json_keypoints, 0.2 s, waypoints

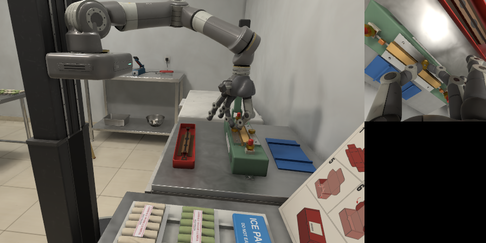R 587 7 105, 0 0 -100, -68 74 0, 10, tips 0 -19 175, 30 105 172, 0 15 177, -30 103 172. Base. Camera 471 -794 366, -9 94 -32, 99 11 3
{"arm": {"points": [587.1, 7.1, 225.4, 597.1, -4.3, 105.4, 576.5, 18.0, 105.4], "thumb": [0.0, -18.7, 174.5], "index": [30.3, 104.6, 171.8], "middle": [0.0, 14.9, 176.9], "ring": [-30.3, 103.5, 171.7]}, "base": [0.0, 0.0, 0.000]}

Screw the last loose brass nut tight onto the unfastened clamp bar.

{"arm": {"points": [587.1, 7.3, 228.3, 597.9, 1.1, 108.3, 575.9, 13.0, 108.3], "thumb": [0.0, -15.7, 174.5], "index": [30.3, 118.6, 161.8], "middle": [0.0, 9.9, 175.9], "ring": [-30.3, 118.5, 161.7]}, "base": [-0.1, 0.0, 0.000]}
